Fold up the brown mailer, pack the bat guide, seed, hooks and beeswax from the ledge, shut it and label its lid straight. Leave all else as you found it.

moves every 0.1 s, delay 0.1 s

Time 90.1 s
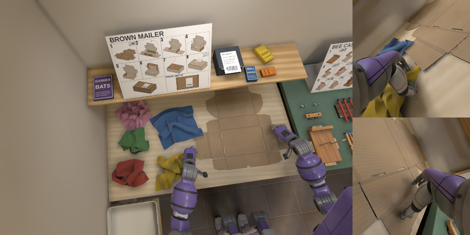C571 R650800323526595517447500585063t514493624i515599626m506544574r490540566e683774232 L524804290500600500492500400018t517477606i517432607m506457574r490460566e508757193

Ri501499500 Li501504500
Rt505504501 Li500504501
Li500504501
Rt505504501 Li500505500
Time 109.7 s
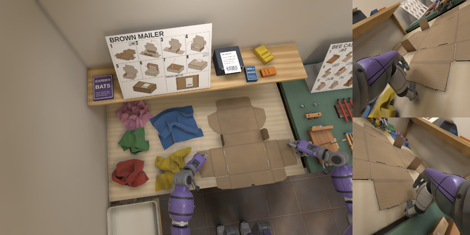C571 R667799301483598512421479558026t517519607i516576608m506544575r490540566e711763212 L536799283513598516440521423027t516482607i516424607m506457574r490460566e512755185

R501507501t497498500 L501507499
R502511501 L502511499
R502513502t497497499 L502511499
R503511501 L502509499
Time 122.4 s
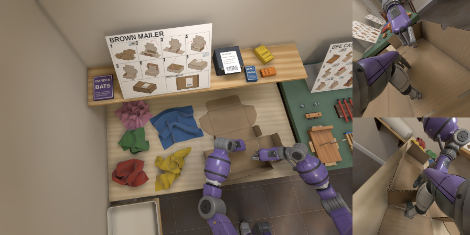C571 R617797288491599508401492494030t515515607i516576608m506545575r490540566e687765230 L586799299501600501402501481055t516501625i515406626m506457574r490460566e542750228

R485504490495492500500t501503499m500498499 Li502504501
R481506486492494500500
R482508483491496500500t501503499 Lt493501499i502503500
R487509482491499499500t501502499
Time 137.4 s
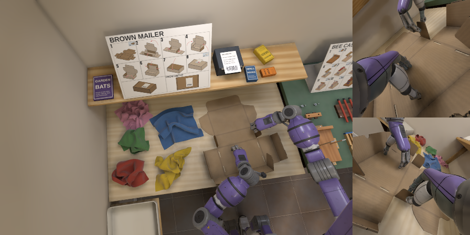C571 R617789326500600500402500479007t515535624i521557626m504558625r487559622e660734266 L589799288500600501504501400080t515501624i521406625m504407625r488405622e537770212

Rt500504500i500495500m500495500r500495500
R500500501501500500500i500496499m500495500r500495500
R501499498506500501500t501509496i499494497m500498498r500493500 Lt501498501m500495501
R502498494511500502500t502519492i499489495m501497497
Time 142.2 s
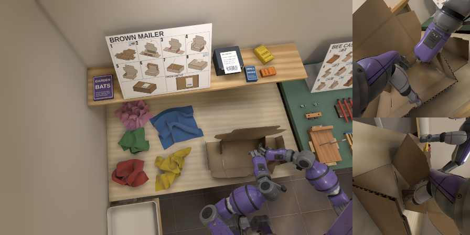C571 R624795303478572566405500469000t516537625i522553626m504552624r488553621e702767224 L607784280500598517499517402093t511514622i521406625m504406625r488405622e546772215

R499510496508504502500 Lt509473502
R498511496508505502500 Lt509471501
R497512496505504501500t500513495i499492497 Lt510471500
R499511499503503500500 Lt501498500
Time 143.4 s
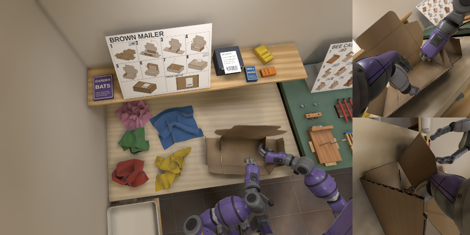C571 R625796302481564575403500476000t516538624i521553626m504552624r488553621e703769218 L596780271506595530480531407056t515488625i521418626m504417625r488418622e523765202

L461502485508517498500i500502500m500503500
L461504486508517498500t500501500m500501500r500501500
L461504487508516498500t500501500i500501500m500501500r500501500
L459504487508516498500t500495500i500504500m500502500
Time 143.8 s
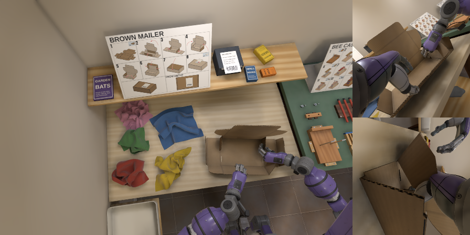C571 R625796302481564575403500476000t516538624i521553626m504552624r488553621e703769218 L580779264517591539459542419054t515486625i521418626m504418625r488419622e500743183

L464510489507516499500t500491499i500506499m500504499
L469518492505515499500t500501500i500501500m500502500
L480516495503509499500t500503500
L490508497
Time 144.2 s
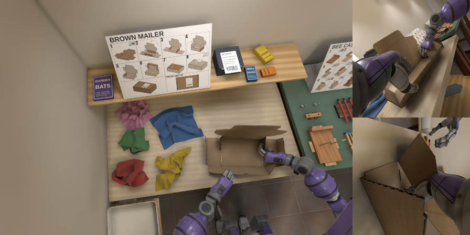C571 R625796302481564575403500476000t516538624i521553626m504552624r488553621e703769218 L567782260526586543444550434044t515481624i521422625m504420625r488420622e493725172

L498502500t500502500
L500501501500500500500
hold
L500500501t500499500i500501500m500501500r500501500
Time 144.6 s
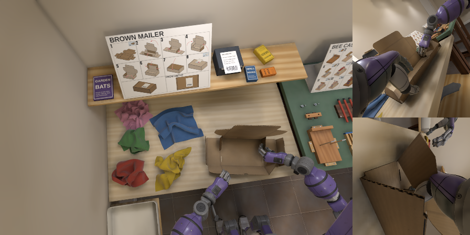C571 R625796302481564575403500476000t516538624i521553626m504552624r488553621e703769218 L563785259529585543441552438050t515485624i521421626m504421625r488420622e494726170

R498508500500502500500 L506500504499498500500t500497500i500502500r500503500
R499507501496504499500 L513500508497496500500t500499500i500501500r500501500
R499505502493505498500 L517499510496494501500t500498500i500501500m500501500r500502500
R500504502492505498500 L517500510495493501500t500494499i500504499m500503499
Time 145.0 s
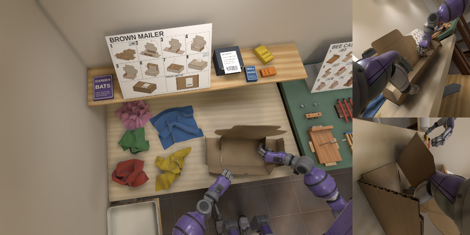C571 R625796302484568572402499478000t515539624i521553626m504552624r488553621e702770218 L567785261527586542444550434047t515484624i521422626m504422625r488422622e494727173

R501503503489505498500 L516501507496491500500t500499500i500501500m500501500
R501502503486504497500 L515501505497488500500t500495500i500504500m500502500e510527503
R501502504485504497500 L514501504498485499500t500502500i500499500m500500501e513533499
R501503504485503497500 L513502505498485499500t500502500
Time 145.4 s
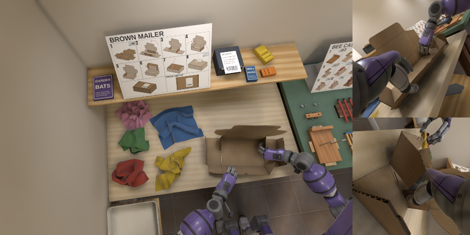C571 R625796302490579560401500485000t515539623i521553626m504552624r488553621e699769223 L573785264521589541455546424041t515480624i521425625m504424625r488423622e496734178

R501503504484503498500 L513501505498485499500
R501503504485503498500 L514501504498486499500
R501503503490502498500 L516502504498485500500
L519502503498485500500
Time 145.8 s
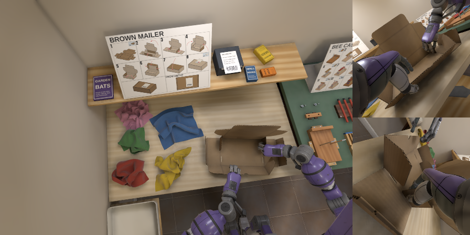C571 R626796303495590544401500489000t515539623i521553626m504552624r488553621e695767230 L579786265513590542473544414044t515483624i521423625m504423626r488423622e503748179

L521501503498485501500
R500503501 L519501502498487501500
L512500502498492500500
L504500501499496500500
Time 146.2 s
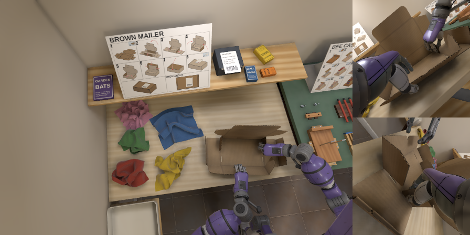C571 R626796303495591542401500489000t515539623i521553626m504552624r488553621e695767231 L586786266505591541491541409044t515483624i521423625m504423626r488423622e518765183

hold
L500501500
hold
Rt501509498m500498500
Rt502515495i499488495m500497499r500499499 L498503500501500500500t500495500i500505500m500507499r500506500
Rt503519493i498485494m500496498r500498499 L495506501502499500500t500489500i500510500m500512499r500511500
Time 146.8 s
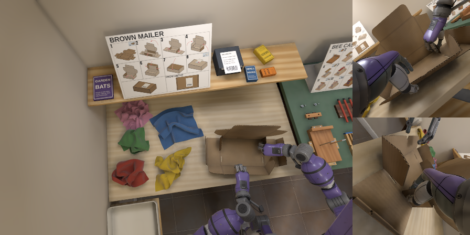C571 R626796303495590542401500489000t515539623i521553626m504552624r488553621e695767231 L587786267504591540493541409044t515483624i521423625m504423626r488423622e521768184

Rm500496498 L493509502t500489500i500511500m500513499r500512500
L493510503502498500500t500490500i500510500m500505500r500506500
L494509504503498500500t500497500i500504500m500504500r500505500
L496508505t500497500i500503500
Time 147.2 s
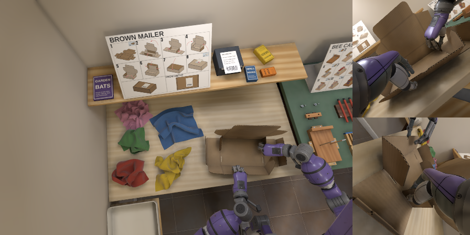C571 R626796303495591542401500489000t515540623i519553626m504552624r488552620e695767231 L584790267503590543494543410021t515471624i521435625m504436625r488435622e520767181

L497507505502500500500t500497499
L497506505503500500500t500499500
L498505504t500496499i500502499m500501500e498498500
Lt501490497i500506498m500503499
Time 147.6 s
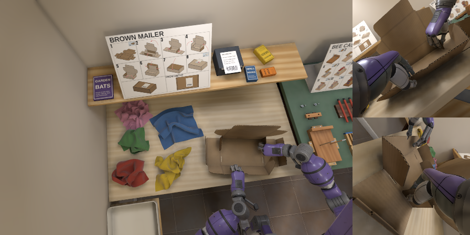C571 R626796303495591542401500489000t515540623i519553626m504552624r488552620e695767231 L583793269503589546495546411015t515468624i521438625m504438625r488437622e520767179

Lt500499500i500501500m500501500
Lt500504501i500498501m500499500
Lt499502502i500500502m500503501r500506500
Li500503501
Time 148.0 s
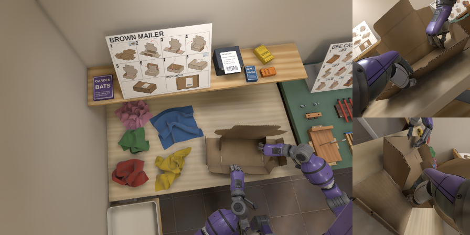C571 R626796303495591542401500489000t515540623i519553626m504552624r488552620e695767231 L582793270502588547495547412011t515465623i521440625m504439625r488438622e520767180

Lt500497500i500505500m500504500r500506500
Rt502517493i501484493m500495497 Lt500495500i500507500m500505500r500506500
Li500506500m500505500r500506500
Lt500496500i500506499m500505500
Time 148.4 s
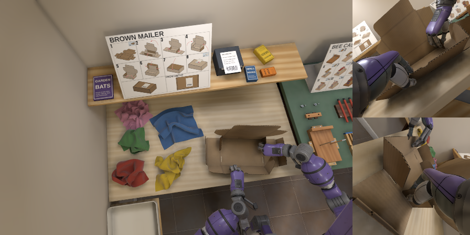C571 R626796303495591542401500489000t515540624i519553626m504552624r488552620e695767231 L582793270502588547495547412005t515464624i521444626m504443625r488445622e520767180

Rt502518493i499486494m501496498 Lt500499500i500503499m500501500r500503499
Lt501491497i500506498m500501499
Lt502483493i499510496m500503497r500503499
Lt502478491i499513495m501505497r500503499
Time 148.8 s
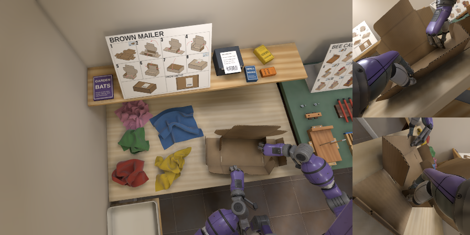C571 R626796303495590542401500489000t516540624i522553626m504552624r488552620e695767231 L582793270502588547495547412001t515463625i521447626m504446626r488448622e520767180

R500503501498500500500 L500500502498500500500
R500503501496501500500 L500498504494500500500i499513495m500505498r501504498
R500503501495502499500 L500496507490500501500m500505498
R500503501494503499500 L500496509487500501500
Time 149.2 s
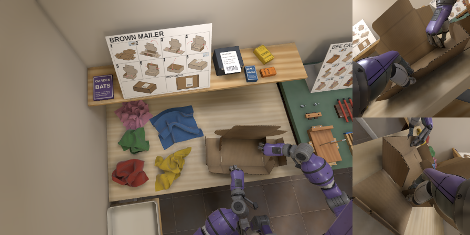C571 R626796303496591541400500490000t516540624i523553626m504552624r488552620e694766232 L582793271502590543495544410000t515461624i522448626m504447625r487449622e519766182

R500503501493503499500 L500496511485500501500r500503499
R499503501493502499500 L500496512484500501500
R499503501495501499500 L500497512484500501500
R500504501497501500500 L500498512485500501500
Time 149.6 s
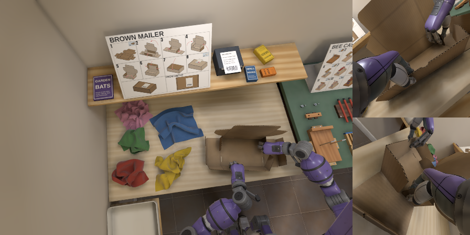C571 R626796303498594533400500494000t516540624i523553626m504552624r488552620e693766234 L582791274501597524495524403000t515461624i522448626m504448625r487449622e521766194

L500499510487499501500
L501500509489499501500
L501501506493500500500
L501503503497500500500
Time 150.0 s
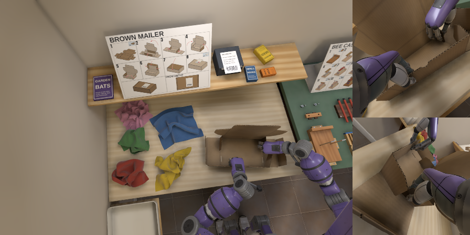C571 R626796303498595532400500495000t516540624i523553626m504552623r488552620e692766235 L582791277500600504495504400000t515461624i522448626m504448625r487449622e524765205

R500502501500501500500 L500504501m500503498r501504498
R500498501502503500500 L500504501
R500495502504504500500
R500494504507505500500
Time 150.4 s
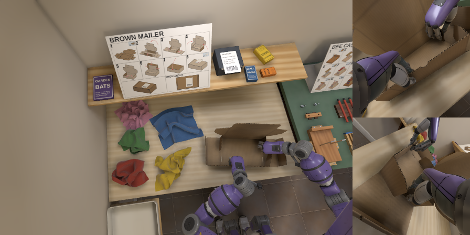C571 R626795303499594534400500497000t516540624i523553626m504552624r488552620e693766234 L582791277500600502495502400000t515461624i522449626m504448624r487449622e525765206

R500492505507505499500
R500491507506505499500
R500494506504503500500t501510497i498493498m500497499
R500497504t500501500i500501500m500499500r500499500
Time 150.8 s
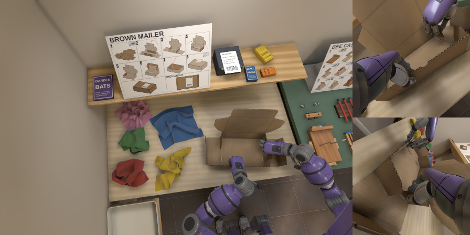C571 R626792305502591541400500503000t515539624i523552626m504553624r488553621e693767232 L582791278500600502495502400000t515461624i522449626m504448624r487449622e525765206

R500500501501501500500t500500499i500502500m500501500r500501500
R500501501t500499500i501503500m500502500r500502500
R500501500t500499499i500503500m500503499r500502499
Rt501498500i500503500m500503500r500503500 Lt503479491i497513494m500503499
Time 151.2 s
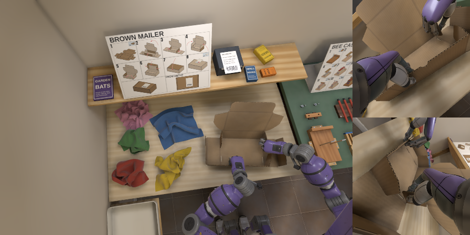C571 R626791306502590544400500506002t515537624i523553626m504554625r488554621e693767232 L582791278500600502495502400000t515461624i522449626m504448624r487449622e525765206

Rt501492500i500511500m500509500r500509500
Rt500490501i499512500m500511501r500510501
Rr500509501 Li500512495
hold
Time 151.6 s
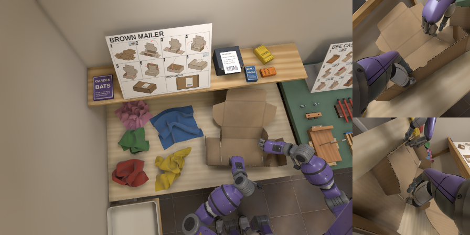C571 R626791306502590544400500506017t516531624i523563626m504563625r488562621e693767232 L583791278500600502494502400000t515461624i519449625m504448625r487449622e525765206

Ri499501500r500503500
hold
hold
hold
R500493498498502502500t500496500i500504500m500504500r500504500
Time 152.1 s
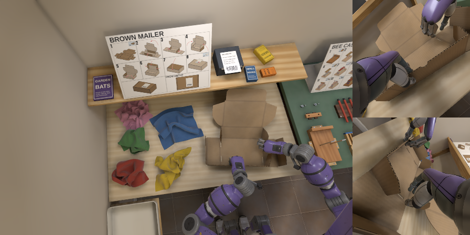C571 R626791306502590544400500506025t515526625i521567626m504567625r488568622e693767232 L583791278500600502495502400000t515461624i521448626m504448625r487449622e525765206

R500481492496508507500t500490500i500510500m500510500r500509500
R502472487494512510500t500489500i500512500m500512500r500511500
R503470484493513511500
R503471483492513511500
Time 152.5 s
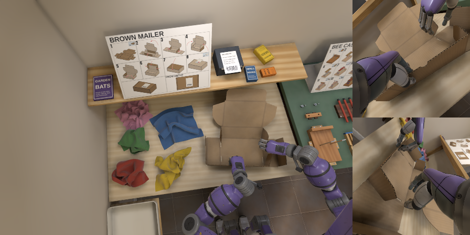C571 R626784303499592539402492516042t515518625i521576626m504576625r488576622e694767230 L583791278500600502495502400000t515461624i521448626m504448625r487449622e525765206

R503472482492513512500
R503479485494510509500
R502490493
hold
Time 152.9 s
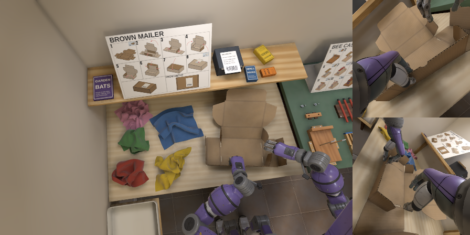C571 R627773295490595530408480534049t515515625i521580626m504580625r488580622e696769227 L583791278500600502495502400000t515461624i521448626m504448625r487449622e525765206

R500501501
R500501500500500500500
hold
R501500500500502503500
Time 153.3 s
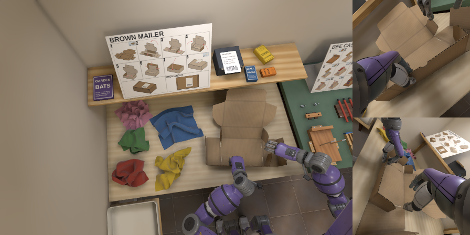C571 R627772295490595530409479535049t515515625i521580626m504580625r488580622e696769226 L583791278500600502495502400000t515461624i521448626m504448625r487449622e525765206

R504498498500506509500e499509483
R507497495499510513500
R508498494499511514500
R508502495500510514500
